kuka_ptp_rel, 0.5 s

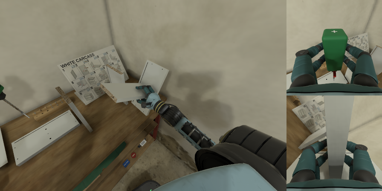R joints -23 27 -1 132 4 -16 48, 506 -219 211, 97 24 0, 11 -45 88, 10, tips 19 -12 130, 19 14 130, -19 14 130, -19 -13 130. L joints 28 18 8 129 -152 77 -89, 577 269 412, 97 -17 -18, -17 -99 0, 34, tips 19 24 130, 19 -26 131, -19 -26 131, -19 25 130. Torso joints 749. Base. Head -28 46. Camera 125 -39 610, 61 -33 -72, -47 -88 0

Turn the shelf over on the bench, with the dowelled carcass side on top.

R: PTP_REL {A1 2.89, A2 2.36, A3 -5.51, A4 1.84, A5 -14.23, A6 -5.33, A7 -13.48}
R: GRIP(0.0)
R: SET_ring({ring_x 0.0, ring_y 0.6, ring_z -0.9})
L: PTP_REL {A1 -0.03, A2 0.01, A3 0.01, A4 0.06, A5 0.00, A6 0.01, A7 0.02}
L: GRIP(19.5)
